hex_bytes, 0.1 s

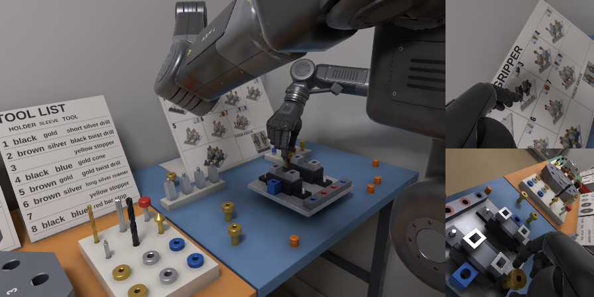R 161 333 815, -1 100 -1, -65 -1 -76, 18, tips 8 24 124, 22 69 125, 6 45 70, -10 42 62, -22 40 56. L -62 174 923, 0 100 0, 4 0 -100, 96, tips 15 12 123, 21 -106 124, 4 -106 125, -13 -107 122, -28 -104 102. Base. Camera 425, -2 36 93, 100 4 0

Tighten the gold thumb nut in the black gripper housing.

7FC800802800800800EDB7F48218028047DF803800800800800800800800800800800800800800800800000800800800800800800800800800800800800800800800800800800
